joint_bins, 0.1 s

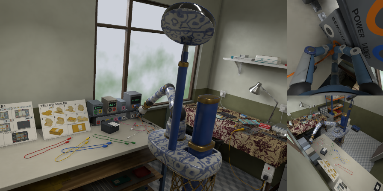R joints 34 67 24 71 2 8 26, 760 -193 46, 66 4 -75, 40 -86 31, 8, tips 0 -16 145, 4 2 140, -14 6 145. Torso joints 529. Base. Camera -873 1087 818, 75 -61 -26, -61 -79 9

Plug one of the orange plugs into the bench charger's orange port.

129 129 130 128 127 127 126 0 128 129 127 129 129 129 128 128 128 128 128 128 128
